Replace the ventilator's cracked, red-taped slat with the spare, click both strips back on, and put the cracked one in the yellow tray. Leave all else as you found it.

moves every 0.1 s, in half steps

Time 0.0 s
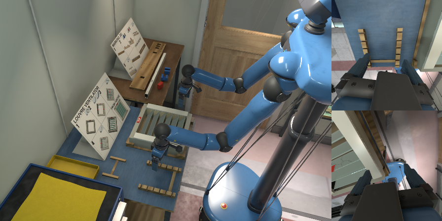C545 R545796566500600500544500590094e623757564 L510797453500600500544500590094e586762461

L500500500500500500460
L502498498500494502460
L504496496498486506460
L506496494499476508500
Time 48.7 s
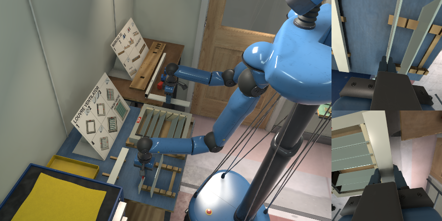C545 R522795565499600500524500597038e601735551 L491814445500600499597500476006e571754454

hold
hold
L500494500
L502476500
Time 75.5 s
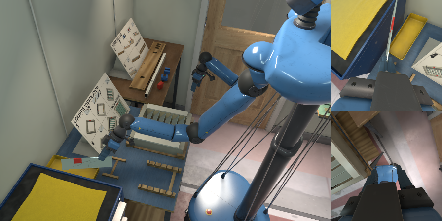C545 R563788589488599503554504584054e638753552 L437784445447578468486529595003e549745459

L429478494490536495500
L426478500492536497500
L424478504492536497500
L428478508492534497500
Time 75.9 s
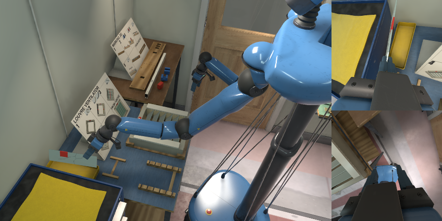C545 R563788589488599503554504584054e638753552 L420779445442579478514536592003e536737457

L442482507494528498500
L458488505496520498500
L480492504498510500500
L496494502
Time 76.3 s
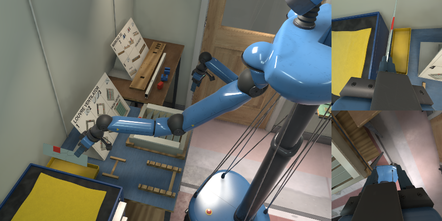C545 R563788589488599503554504584054e638753552 L412777445441579483526538589003e527729456

hold
hold
R500500500 L500500500
R500508500e500508500 L500508500e500508498
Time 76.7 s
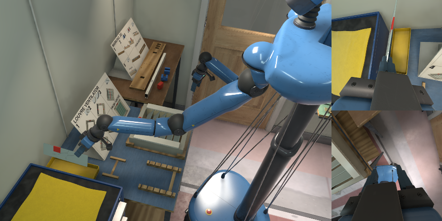C545 R563788589488599503554504584054e638753552 L412777445441579483526538589003e527729456

R500522500e500524500 L500522500e500524498
R502538500e500538500 L502538500e502538500
R500548500e502542500 L500546500e500542500
R500550500e502542500 L500548500e500542500
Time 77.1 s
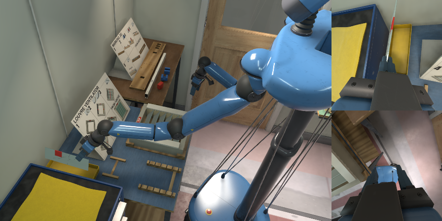C545 R563796589488599503554504584054e638760552 L413785445441579483526538589003e527736456

R500544500e502542500 L500542500e500542500
R502540500e500540500 L502540500e502542500
R502536500e500540500 L502534500e502540500
R502538500e500540500 L502536500e500540500
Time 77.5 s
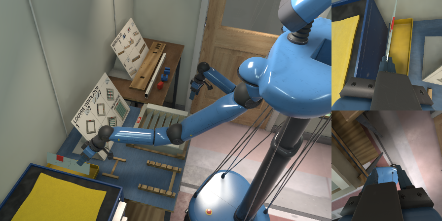C545 R563806589488599503554504584054e638769552 L413796445441579483526538589003e527745456

R500538500e500540500 L500536500e500540500
R500528500e496540502 L500528502e500540500
R500512500e496526502 L500512502e500528500
hold
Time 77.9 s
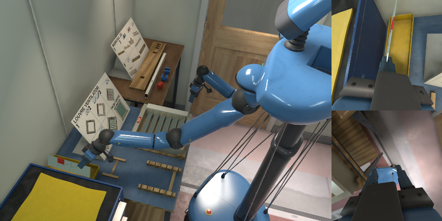C545 R563811589488599503554504584054e638777552 L412801446441579483526538589003e527753456

hold
hold
hold
L502518502490502503500
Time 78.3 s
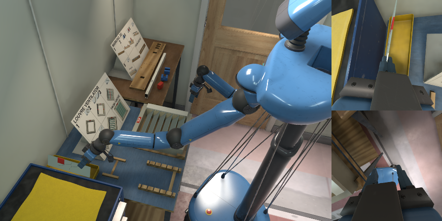C545 R563811589488599503554504584054e638777552 L413801446441579483526538589003e527753456

L504540504480500506500
L505548508475500508500
L503544508475500508500
L503536508482500505500
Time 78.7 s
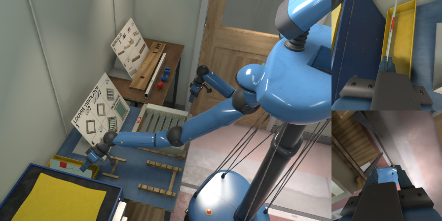C545 R563811589488599503554504584054e638777552 L413812447437571469524555580003e528754460

L502526504490500503500
L502512502
L502504500498500502500
L502500500
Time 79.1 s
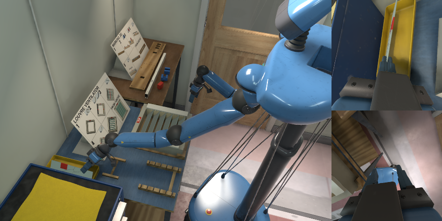C545 R563811589488599503554504584054e638777552 L413815447436569467523558578003e528753461

hold
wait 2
L500500500500500500523
hold
hold
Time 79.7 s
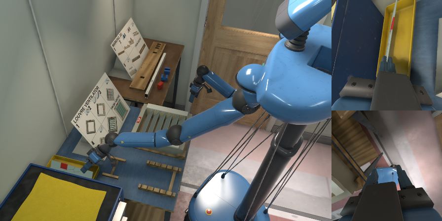C545 R563811589488599503554504584054e638777552 L413815447436569467523558578003e528753461

hold
hold
hold
L502500500508500497514
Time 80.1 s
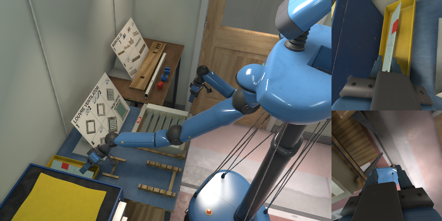C545 R563811589488599503554504584054e638777552 L413815447436570467523558578026e528753461

L502504504521500492500
L503512510531500490500
L505522514531500490500
L507514511523500492500
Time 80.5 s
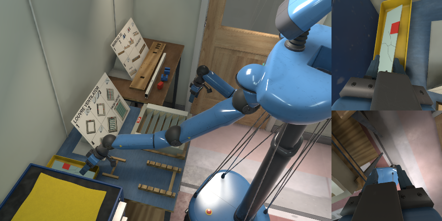C545 R563811589488599503554504584054e638777552 L414818449441579481526540588041e526751458

L509490507512502497500
L510470503
R502500500 L512462503
L520456500
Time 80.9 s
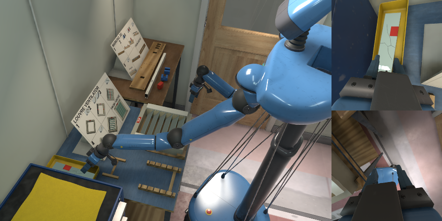C545 R563811589488599503554504584054e638777552 L416813451442580486527535590040e529755457

L536452497
L554450492
L571448484
L579448482
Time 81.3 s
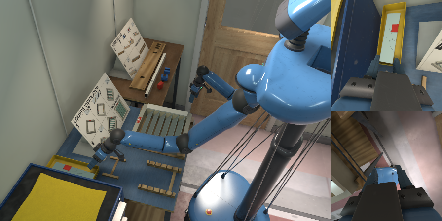C545 R563812589488599503554504584054e638777552 L427802449442580486527535590040e541764456

L581448482
L571456484
L553468488
L531480492
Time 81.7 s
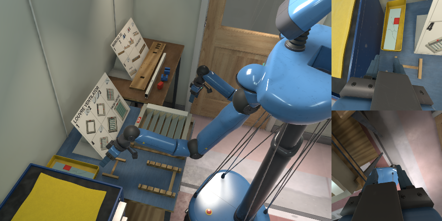C545 R563811589488599503554504584054e638777552 L443792446442580486527535590040e552771455

L512492495
hold
hold
L500500500
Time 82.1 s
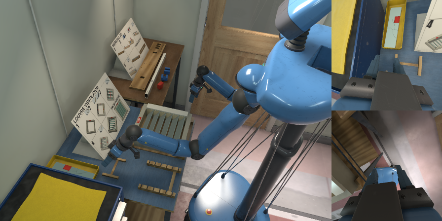C545 R563811589488599503554504584054e638777552 L444791445442580486527535590040e553771455

hold
hold
hold
hold
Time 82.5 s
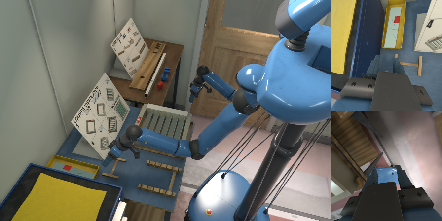C545 R563811589488599503554504584054e638777552 L444791446442580486527535590040e553771455

hold
hold
hold
hold
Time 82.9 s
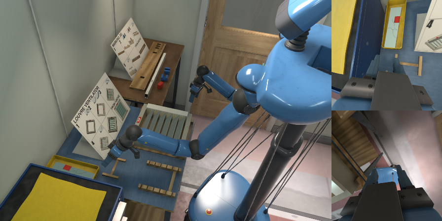C545 R563811589488599503554504584054e638777552 L444791446442580486527535590040e553771455

done
